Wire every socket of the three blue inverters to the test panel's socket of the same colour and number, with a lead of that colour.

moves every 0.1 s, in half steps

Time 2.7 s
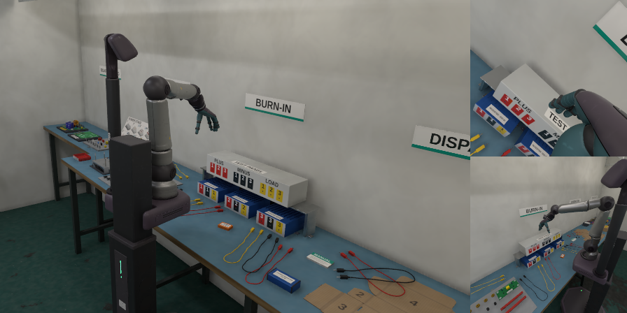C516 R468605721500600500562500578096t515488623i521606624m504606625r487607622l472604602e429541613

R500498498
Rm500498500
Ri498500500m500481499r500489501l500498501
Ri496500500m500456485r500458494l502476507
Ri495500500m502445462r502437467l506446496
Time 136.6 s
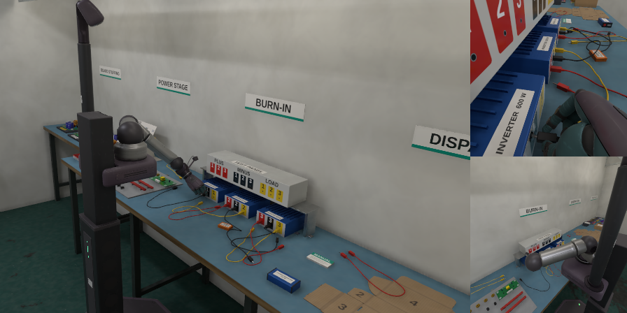C516 R469706752545584532557500418001t508536623i516560627m506545563r490543556l478541551e367606733

R488504488502492498500t502493501i499505499m500500502r500499502l500499501
R480506476503482496500t505493501m500499505r500499504l500499504
R475508468503476496500t505496501m500499504l500499503
R475508468503476496500t504499501i500500499m500499507r500499506l501499505
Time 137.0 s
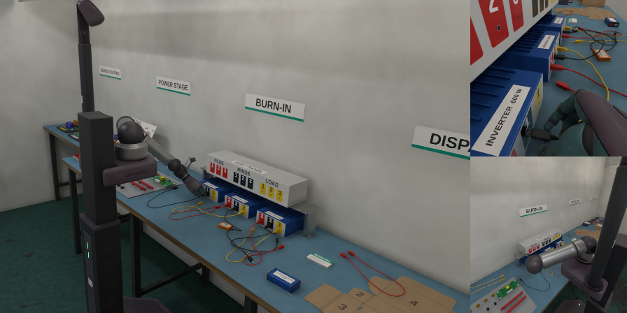C516 R466707750543583536564500423010t512530624i515565626m507544567r490542560l478540554e362607731

R483506477503482496500i500499500r500499505l501499504
R492502487502490498500t502501501m500500505r500499505l501499504
Rt501500500i500499500r500500502
Rt501500500m500500502r500500501
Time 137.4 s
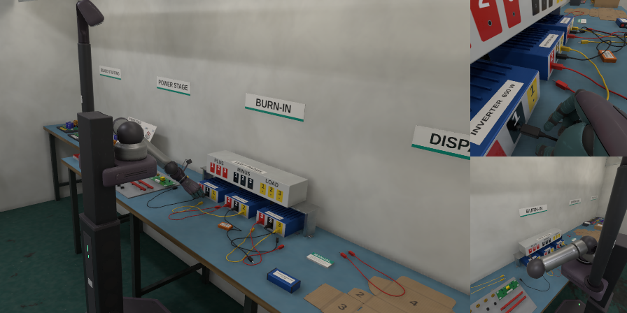C516 R464708747541582540569500428009t515530624i515564626m507543573r490540565l479539559e358608729

Rr500500501l500500501
hold
Rt500505500i500496500
R500500498
Rt500505500i500495500
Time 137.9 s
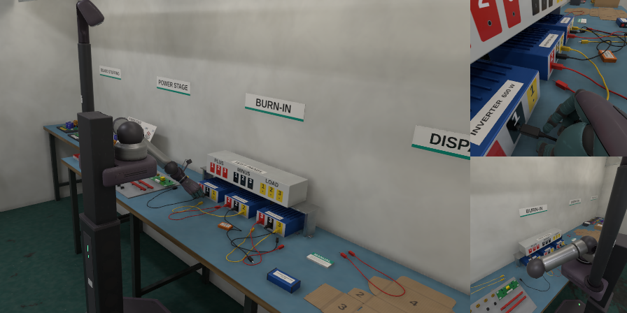C516 R464708747541582540569500428003t515534624i515561625m507543574r490540566l479539560e358608729

Rt500504500i501495500
Rt500504500i501495500
Rt500504500i501495500
Rt500504500i500495500
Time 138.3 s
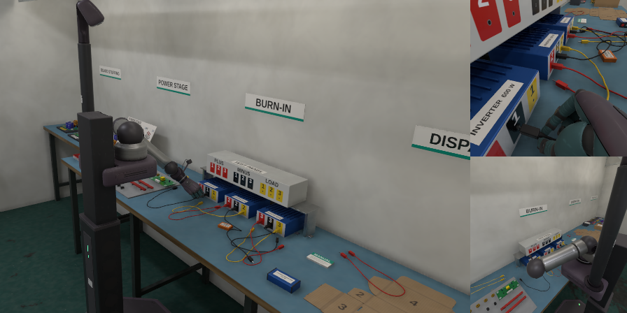C516 R464708747541582540569500428000t515538625i516556626m507543574r490540566l479539560e358608729

Ri499500500
Rt501508497i502491497m500500499r500500499l500500499
Rt502516494i503483493m500500497r500500497l501500497
Rt502522491i504476490
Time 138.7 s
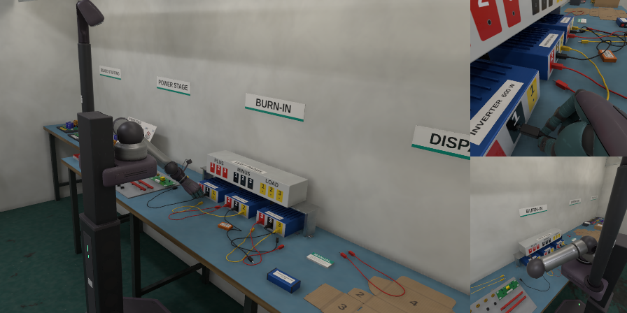C516 R464708747541582540569500428000t515540624i516555626m507543572r490540564l479539558e358608729

Rm500500497r500500497l501501497
Rt502522491i504477490m500500497r500500497l501501497
Rt503523490i504476489m500500497
R502498502m500500497r500500497l500500498
R505498505m500500497l500500498
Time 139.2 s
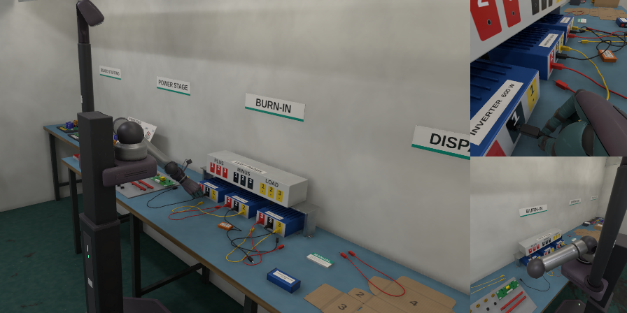C516 R464708747541582540569500428000t515541624i516554626m507543568r490540561l479540554e358609729

R509496510m500500497r500501497l500500498
R512496514
R515494519m500501497r500501498l500501498
R517494523
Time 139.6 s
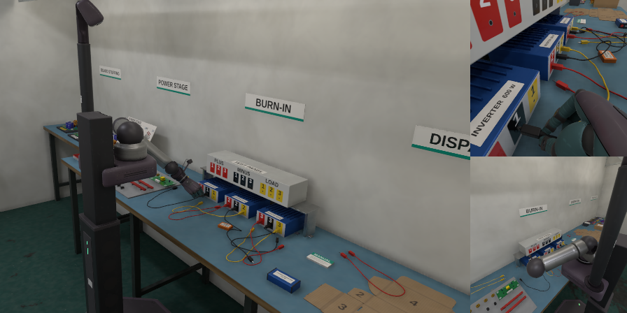C516 R464708747541582539569500428000t514541624i516554626m507544565r490541558l479540552e359608730

R520496526t503522491r500501498
R521496530
R522494528
hold
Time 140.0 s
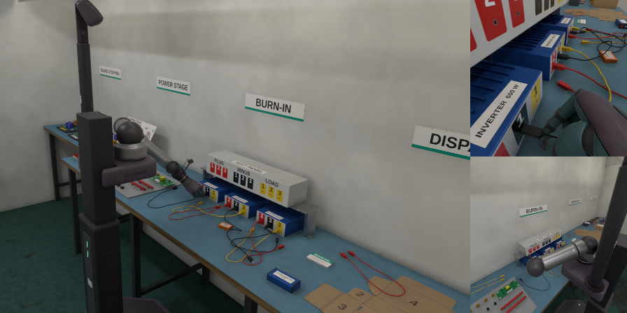C516 R465708748541583538568500427000t513542624i516554626m507544563r490542556l478541551e360608730

hold
R511494518t505521491m500501499r499501500l500501500
R504494511t504512495i503485493m500500502r499500501l500500501
R499494506t503496499i500501498m500500504r500499506l501499505
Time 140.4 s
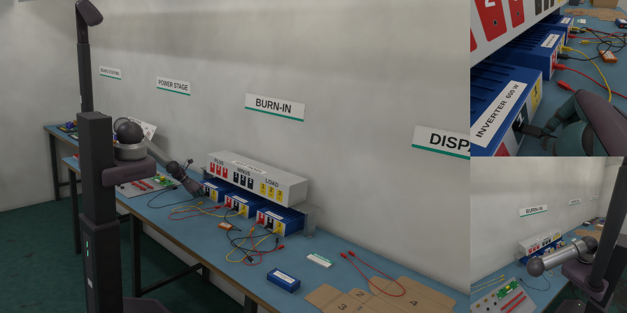C516 R465708748541582539569500427000t513542623i516555626m507545564r490542557l478541552e360608730

R494494499t503485501i499512500m499499510l501498507
Rt502483501i499513500r500499508
R497490495i499513500r500499505l500499504
R490480486t500495500m500500502
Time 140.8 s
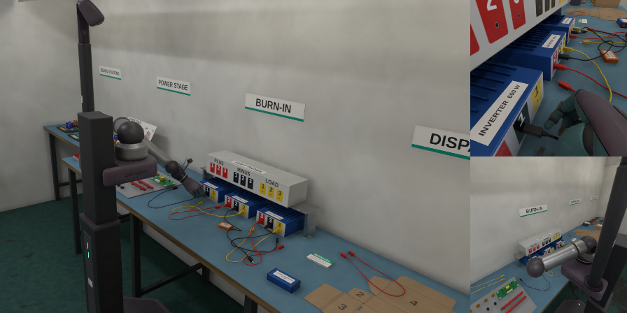C516 R464707749541582540569500428015t515526624i515569625m506544573r490540565l479539559e359608730

R478462476i500502500
R460448459i500498500m500500501
R446436445
R445418442
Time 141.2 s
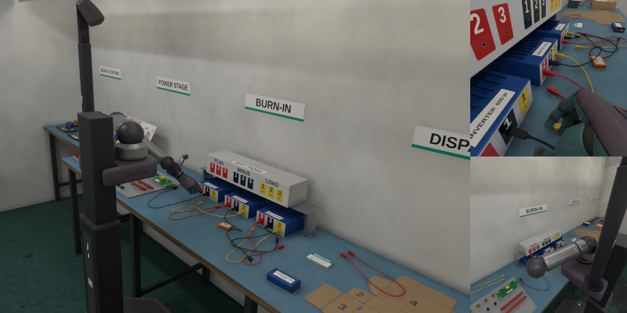C516 R458698742541582540569500428015t515526624i515568625m506544574r490540566l479539559e352601727

R452398448
R464382460
R473374469
R480370474e477378456
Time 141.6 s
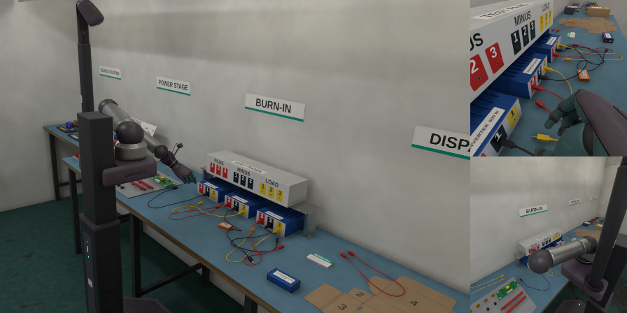C516 R451679736541582540569501428015t515526624i515568625m506544574r490540566l479539559e344584722

R481368477
R483368477
R483368477
R485374477
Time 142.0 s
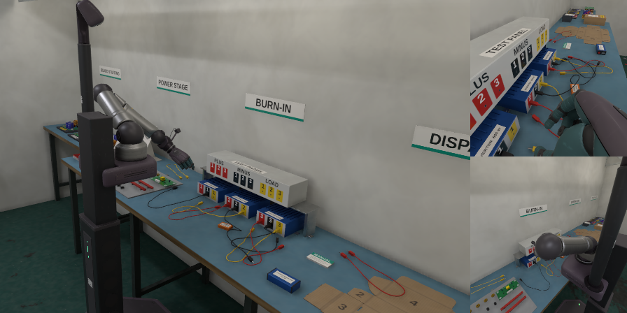C516 R448657733541582540569501428015t515526624i515568625m506544574r490540566l479539559e341564712

R485382479
R487396482
R488410484e489438431
R492428489
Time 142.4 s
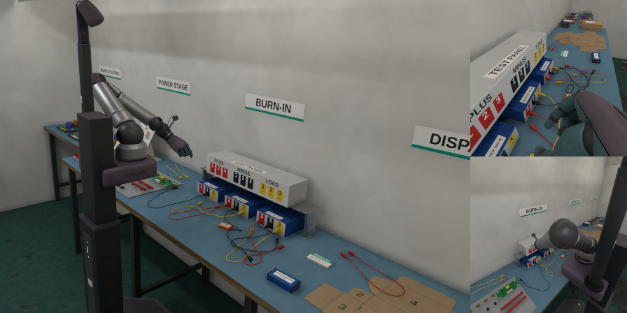C516 R446640730541582540569501428015t515526624i515568625m506544574r490540566l479539559e339550700

R495444491
R497464495
R498482498
hold
